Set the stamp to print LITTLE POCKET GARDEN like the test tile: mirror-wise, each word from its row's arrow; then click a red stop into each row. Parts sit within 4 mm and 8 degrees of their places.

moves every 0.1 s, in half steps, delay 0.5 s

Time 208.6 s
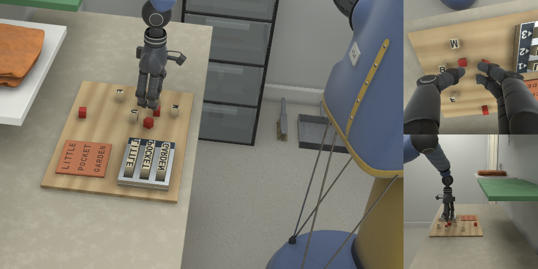C537 R495768638501600499467500406024t500476677i515523678m485523678e518645736

hold
hold
hold
R501498496
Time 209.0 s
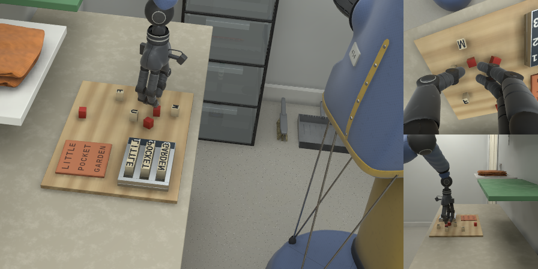C537 R495768642501600500458500409024t500476677i515523678m485523678e520646741

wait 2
R503496499
hold
R501502498
R501510496499498502500
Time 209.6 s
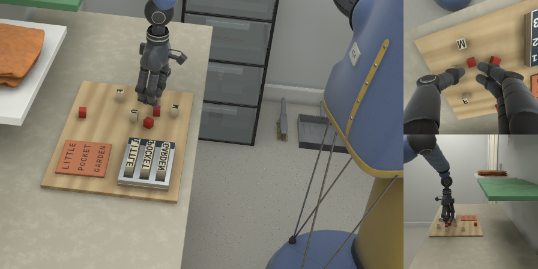C537 R495768642501600500459500409024t500476677i515523678m485523678e520646741

R502520494
R504526495499498502500
R501524496
R501518498
R503510499
R504504499
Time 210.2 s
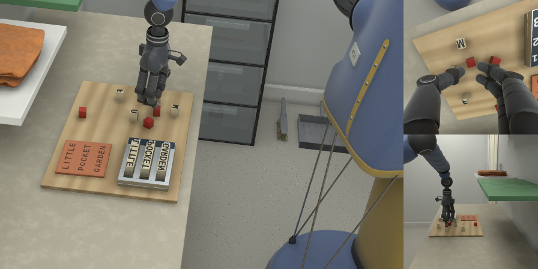C537 R495770642500600500459500409024t500476677i515523678m485523678e520646741

hold
hold
hold
R501498498t500505500i500494500m500495500
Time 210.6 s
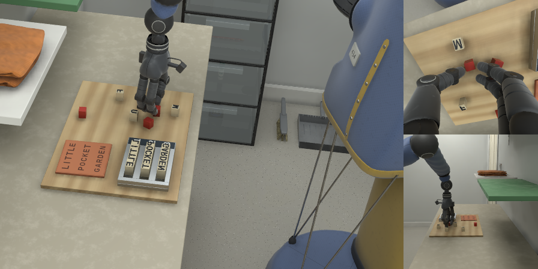C537 R495775641500600500460500408024t500476677i515523678m485523678e518650740

hold
Rt500505500m500495500
Rt500502499i500498499m500499499
Rt500504498i500496498m500498499
Rt500507497i500494497m500497498
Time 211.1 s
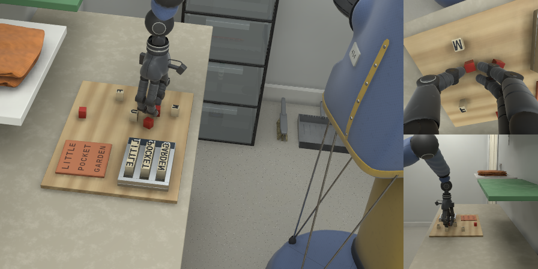C537 R495776641499600500460499408024t500476677i515523678m485522678e518650740

R503488499
R503472499i500493498m500497499e508484502
R504452495500498500500i500492498
R504438489501494498500
